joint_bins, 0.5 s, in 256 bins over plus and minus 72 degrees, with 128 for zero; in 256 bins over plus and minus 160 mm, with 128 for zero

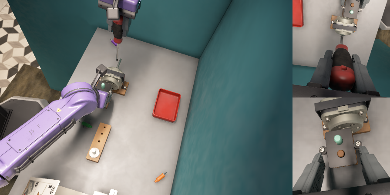R joints 86 40 85 95 86 62 -46, 547 -43 83, 12 54 -83, 98 -21 0, 60. L joints 134 -8 28 46 20 -109 137, 597 55 306, -1 1 -100, -97 24 1, 32. Torso joints 748. Camera 640 -404 788, 9 46 -88, 99 6 13

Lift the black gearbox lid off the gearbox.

128 128 128 128 128 128 128 103 128 128 128 128 128 128 128 3 128
